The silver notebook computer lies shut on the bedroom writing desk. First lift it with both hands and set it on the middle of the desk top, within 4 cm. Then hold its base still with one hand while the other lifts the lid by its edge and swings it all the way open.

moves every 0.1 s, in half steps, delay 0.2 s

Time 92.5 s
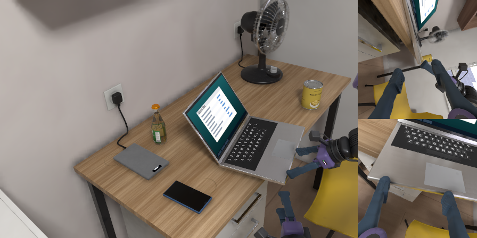C534 R579679448433563539551500586100e686617400 L562681412507500600500400500055e488667321

R472502499502512500500
R471500501502512500500
R471500503500512498500
R469500504500512498500
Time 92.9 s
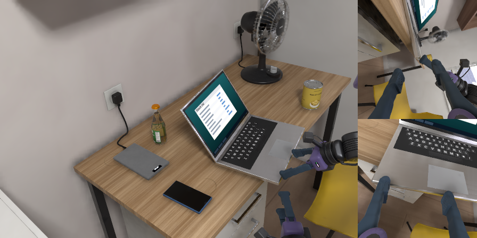C534 R574679448435562544557501583100e684620405 L562681412507500600500400500055e488667321

R468498506502514500500
R465500512502516498500
R460502517500518498500
R450506529500522498500
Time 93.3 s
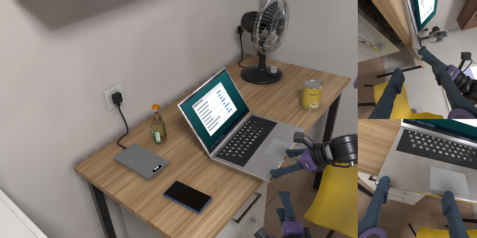C534 R568678448439562549563501578100e678621412 L562681412507499600500400499055e488667321

R445510530500522498500
R446512534498520498500
R448514539498522498500
R502504502500502500500
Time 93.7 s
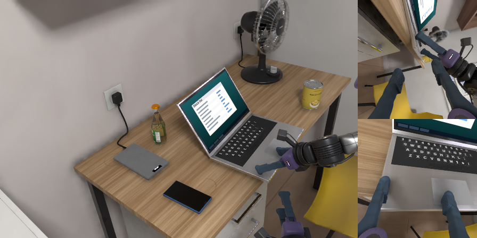C534 R559677452448563557574500568100e667622422 L562681412507499600500400499055e488667321

hold
hold
hold
hold
R500506500
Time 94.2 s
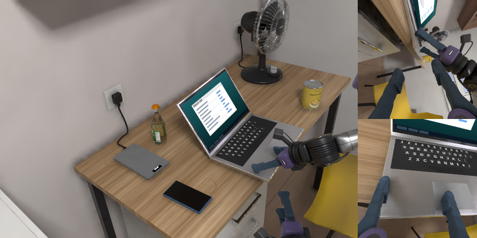C534 R558677453447563557574500568100e665622424 L562681412507500600500400500055e488667321

R500506502
R497508504
R493510507
R490512508
R488514512498502498500
R482516517498506498500
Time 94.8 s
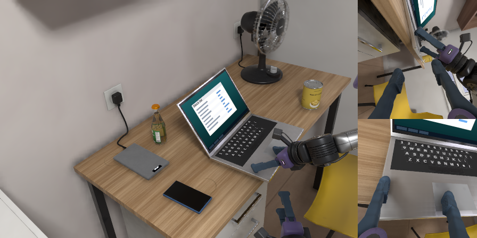C534 R557677453448563558574500567100e663622425 L562681412507499600500400499055e488667321

R477518524500512498500
R467520532500516500500
R500504502500500500500
hold
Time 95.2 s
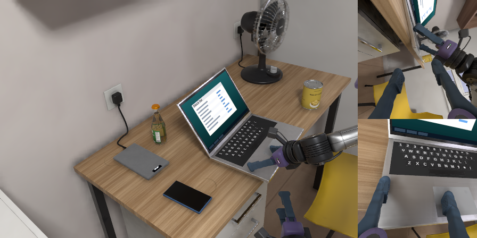C534 R555677455450563559576500565100e660622427 L562681412507499600500400499055e488667321

hold
hold
hold
R505500497
R511494496
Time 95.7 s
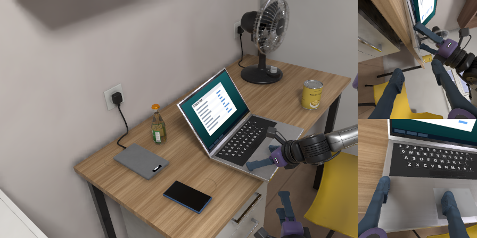C534 R554677455450563559576500565100e660622427 L562681412507500600500400500055e488667321

R522488492500496500500
R537488487500490500500
R552492484500486500500
R560496483502482502500
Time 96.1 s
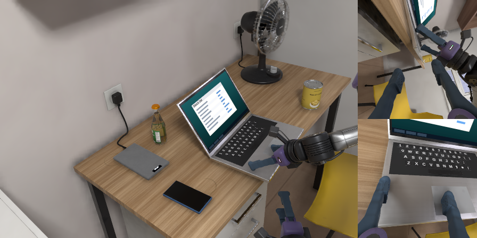C534 R558675454449563558575500567100e666622423 L562681412507500600500400500055e488667321

R562500484502480502500
R560504485500480500500
R547510489500484500500
R532520494500490500500
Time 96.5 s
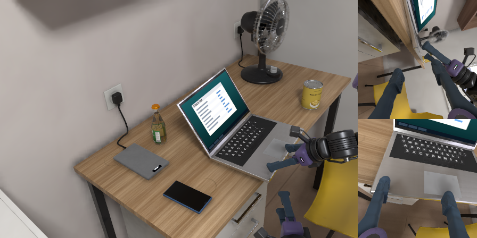C534 R570675450441562552566500575100e679621411 L562681412507500600500400500055e488667321

R515532497500494500500
R504536501
R495532505
R491524506
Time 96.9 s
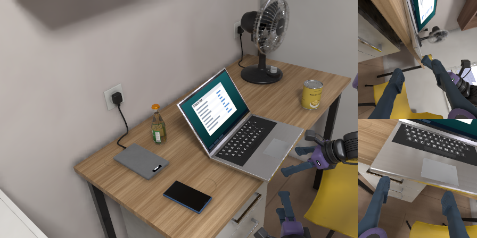C534 R577680449437562546559500581100e685620403 L562681412507500600500400500055e488667321

R490514508
R488504510
R486500508500502500500
R485496505500504500500
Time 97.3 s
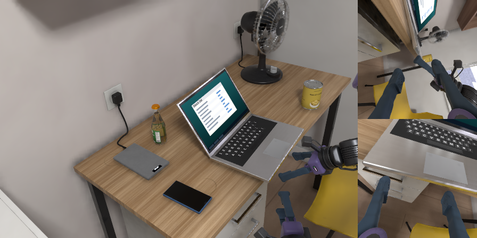C534 R575684450437562546559500581100e682621407 L562681412507500600500400500055e488667321

R485494505500506500500
R484492507500506500500
R482492509500508500500
R480492510
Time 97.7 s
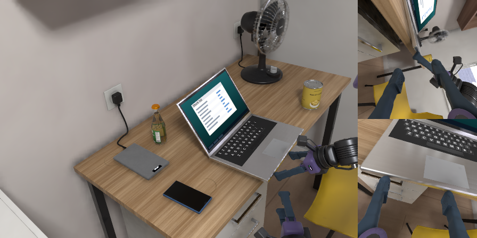C534 R573684451438562548561500579100e681621409 L562681412507500600500400500055e488667321

R480492510502508500500
R479492512502508500500
R479492512500508500500
R479492512500506500500
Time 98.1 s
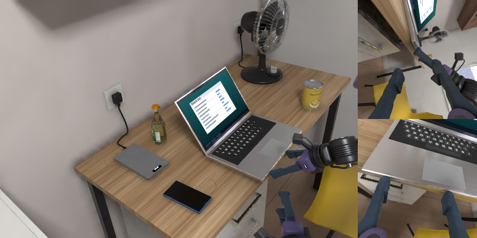C534 R569682452440562550564500577100e677622413 L562681412507500600500400500055e488667321

R479496512500506500500
R481498513500506500500
R484502509500506500500
R488504508
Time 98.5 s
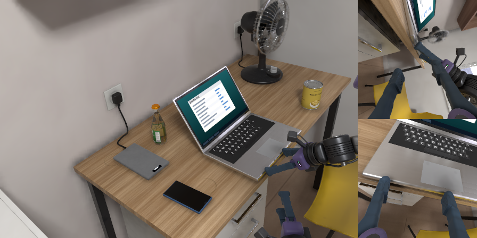C534 R566680453442562552567500575100e675622415 L562681412507500600500400500055e488667321

hold
hold
R495506505500502498500
R493506507500504498500
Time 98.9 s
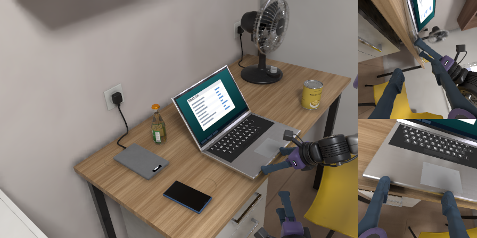C534 R565680454443562554568500573100e673622418 L562681412507500600500400500055e488667321

R486506509500506498500
R479506514498510498500
R472506517498514498500
R465508522498516498500
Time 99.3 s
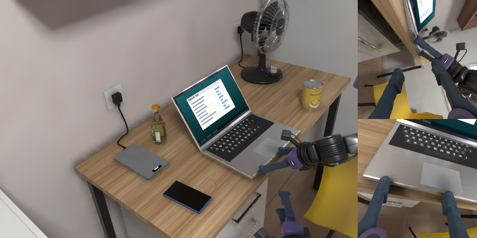C534 R562680455445563555571500570100e669622421 L562681412507500600500400500055e488667321

R460508529496516497500e438494547
R457508534496518497500
R456508540498520498500
R457508545500522498500
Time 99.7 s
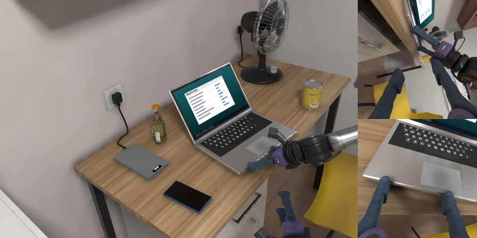C534 R554680459453564561579500561100e657621429 L562681412507500600500400499055e488667321

R458508549500522498500
R461508552500522500500e430498527
R465508554500522500500e435496522
R469508557500520498500e439496519
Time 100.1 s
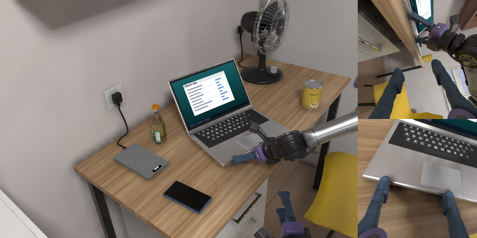C534 R546680466462565566587500550100e645621435 L562681412507500600500400499055e488667321

R475508556500516498500
R481510557500514500500
R490510553500510500500
R495510546500506498500
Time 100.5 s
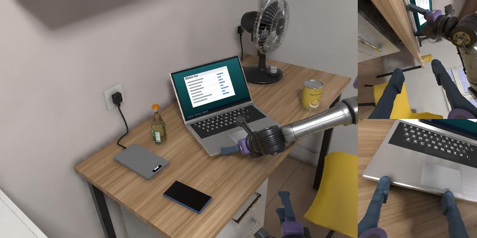C534 R539680477471565571593500537100e631620439 L562681412507499600500400499055e488667321

R499510536500504498500
R503510527
R505510517
hold
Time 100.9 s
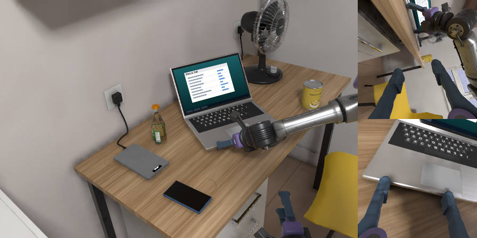C534 R537680483473565571594500535100e629620439 L562681412507499600500400499055e488667321

hold
R505510515
R509510518500500500500
R512510525500496500500
R515512529500492500500
R518514532498488500500
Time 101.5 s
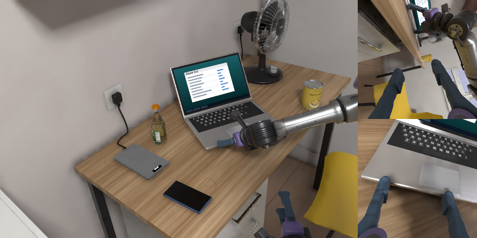C534 R538679484473564572593500536100e629620439 L562681412507499600500400499055e488667321

R520514534498484500500
R521512537500484500500
R520512534500484500500
R519514538498484500500
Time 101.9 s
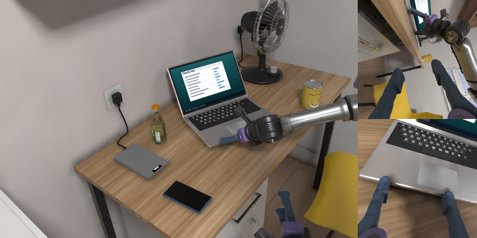C534 R541679489466564569590499544100e634620438 L562681412507499600500400499055e488667321

R517516538498484502500
R516516532498486502500
R515514529498488502500e515496497
R508512520497490504500e511496498
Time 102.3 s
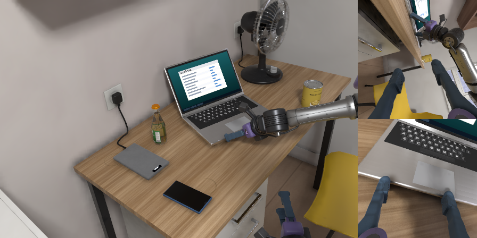C534 R545679496460564565584498554100e640620437 L562681412507499600500400499055e488667321

R504512511497492504500e508500500
Re504502499
hold
hold
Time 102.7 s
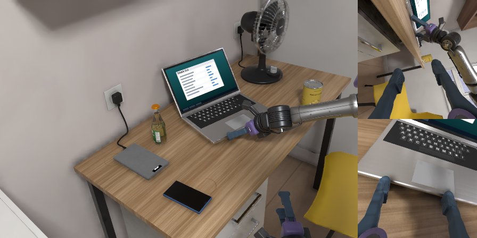C534 R546679498457564564582499557100e641620436 L562681412507499600500400499055e488667321

R504508503 L500502502500500500540
R509504496 L500502502500500500540
R513492486 L500502500500500500540
R519476475498498500500 L500500500500500500530
R527464465496498497500
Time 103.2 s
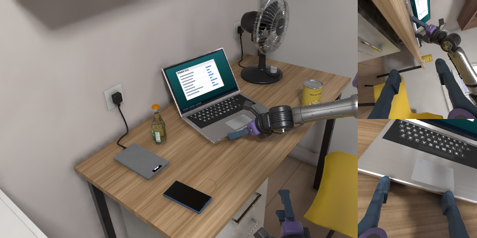C534 R547680497457565563582499557100e642620436 L562682412507500600500400500082e488667321

R534458460494500497500 L500500500
R537448456493500497500
R539444455491500494500
R536448460493500495500
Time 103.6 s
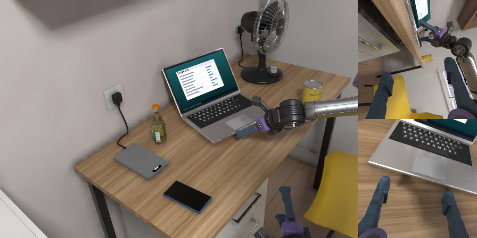C534 R554671489457567561582500558100e651618432 L562681412507499600500400499099e488667321

R531456467495500495500
R521470476494500497500
R513480484
R507492493498500498500
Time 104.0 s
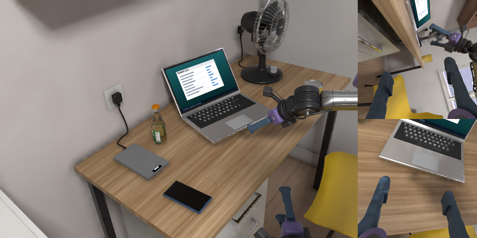C534 R561660481460571557581499558100e660617427 L562681412507499600500400499099e488667321

R502498498
hold
hold
hold
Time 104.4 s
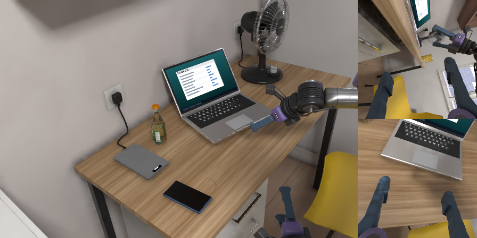C534 R563659479460572556581499558100e662617426 L562681412507500600500400500099e488667321

hold
hold
hold
hold
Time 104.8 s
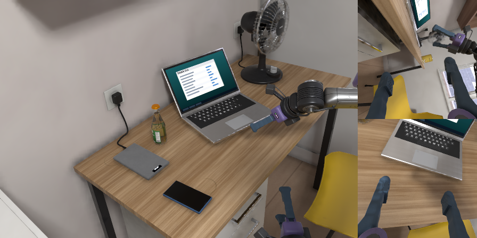C534 R563659479460572556581499558100e662617426 L562681412507500600500400500099e488667321

hold
hold
hold
hold
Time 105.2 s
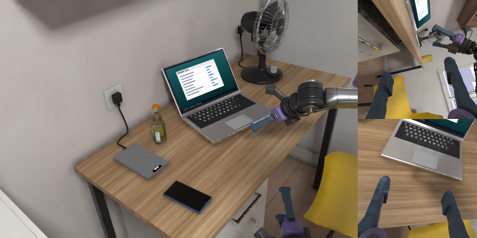C534 R563659479460572556581499558100e662617426 L562681412507500600500400500099e488667321

done
